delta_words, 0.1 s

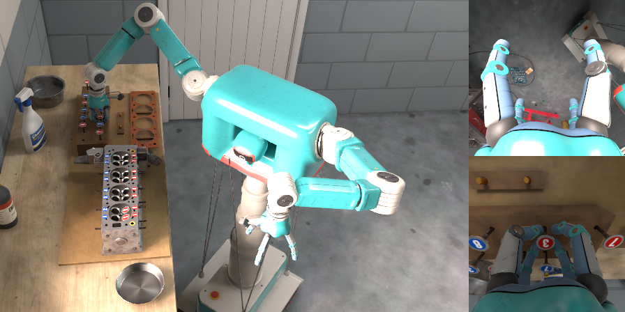R -436 1339 1626, -1 100 -1, -60 -1 -80, 21, tips 0 -17 123, 19 0 123, 0 18 123, -18 0 123. L 188 1129 879, 0 100 0, -84 0 54, 126, tips 0 73 123, 73 0 123, 0 -73 123, -73 0 123. Base. Camera 1441, 5 68 73, 100 -8 0

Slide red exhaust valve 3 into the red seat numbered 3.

R up 11 away 1 close 8t500504500i496500500m500495500r504500500 L right 0 B500500500
